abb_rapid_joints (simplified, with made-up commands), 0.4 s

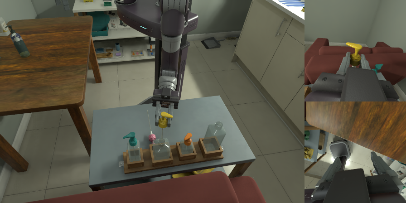R joints 37 15 13 108 0 44 -37, 345 -406 369, 0 0 -100, 0 -100 0, 94. L joints 40 42 48 92 0 -82 0, 454 513 259, 76 62 -17, 63 -77 1, 31. Torso joints 824. Camera 765 790 789, -48 -51 -72, -73 68 0
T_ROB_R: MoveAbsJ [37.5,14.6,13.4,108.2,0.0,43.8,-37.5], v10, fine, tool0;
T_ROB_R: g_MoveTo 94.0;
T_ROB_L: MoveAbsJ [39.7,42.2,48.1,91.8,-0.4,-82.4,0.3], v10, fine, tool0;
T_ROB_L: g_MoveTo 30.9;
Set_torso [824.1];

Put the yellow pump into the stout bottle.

T_ROB_L: MoveAbsJ [39.7,55.3,46.9,81.4,-0.5,-78.8,0.6], v200, fine, tool0;
T_ROB_L: g_MoveTo 0.2;
